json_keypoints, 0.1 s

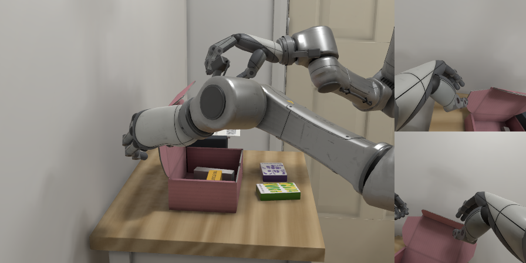R 525 -214 245, 72 20 -67, 70 -17 70, 30, tips 15 28 134, 25 73 135, 7 74 135, -11 74 132. L 660 -1 167, 1 -81 -59, -100 -1 0, 30, tips 15 -27 134, 25 -73 136, 7 -73 135, -11 -75 132. Camera 645 935 449, -6 -96 -27, -100 6 0
{"right": {"points": [438.8, -238.4, 325.2, 507.3, -209.9, 227.7, 542.1, -218.5, 262.4], "thumb": [14.8, 27.5, 133.6], "index": [25.0, 73.4, 135.1], "middle": [6.8, 73.7, 135.3], "ring": [-11.1, 73.9, 131.6]}, "left": {"points": [658.8, 95.4, 237.6, 635.2, -1.7, 166.8, 684.9, -1.2, 167.0], "thumb": [14.8, -27.4, 134.1], "index": [24.7, -73.4, 135.5], "middle": [6.8, -73.3, 135.5], "ring": [-11.0, -74.5, 131.6]}}

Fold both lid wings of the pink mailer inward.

{"right": {"points": [430.1, -297.2, 335.5, 488.9, -255.6, 236.4, 526.7, -267.9, 266.0], "thumb": [14.6, 27.6, 133.6], "index": [25.0, 73.5, 135.1], "middle": [6.8, 73.5, 135.5], "ring": [-11.0, 74.1, 131.7]}, "left": {"points": [657.8, 94.6, 237.2, 634.1, -2.7, 166.4, 684.5, -2.0, 166.6], "thumb": [15.0, -28.0, 133.8], "index": [24.8, -73.4, 135.6], "middle": [6.8, -73.4, 135.5], "ring": [-11.0, -74.1, 131.6]}}
